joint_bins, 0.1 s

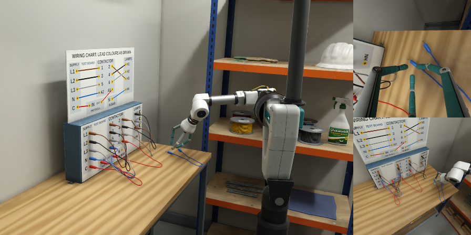R joints 110 102 -115 112 -124 61 53, 461 -593 908, 48 -32 -82, -68 45 -57, 27, tips 0 -20 200, 17 10 199, -17 10 199. Torso joints 361. Base. Camera 269 1229 1525, 10 -97 -24, -99 -11 5

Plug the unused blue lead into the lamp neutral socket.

127 126 126 124 128 125 128 39 128 128 128 128 128 128 128 128 128 128 128 128 128
